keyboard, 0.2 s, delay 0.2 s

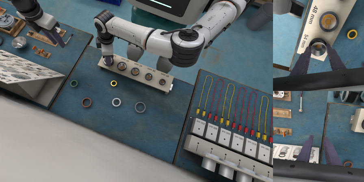R -351 558 397, 0 100 0, 91 0 -41, 32. L -131 651 368, -12 99 -2, 14 0 -99, 46. Base. Camera 720, 3 96 28, 100 -4 0

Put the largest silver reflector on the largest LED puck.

L> f1 z15
